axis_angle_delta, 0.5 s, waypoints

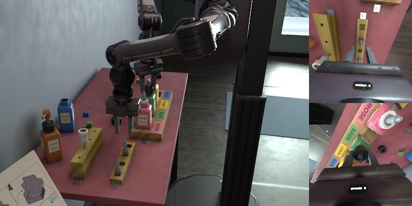R 324 70 155, 0 0 -100, 80 60 0, 42. L 387 357 123, 1 0 -100, -100 10 -1, 34. Base. Camera 227 1405 762, 5 -89 -45, -100 -6 1

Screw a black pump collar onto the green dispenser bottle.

right position: -0.2 0.0 0.0; rotation: 0.00 0.00 -1.00 65.0; gripper: 3.3
left position: 0.0 0.0 -0.1; rotation: 0.17 0.98 0.07 0.7
base: 0.0 0.0 0.0
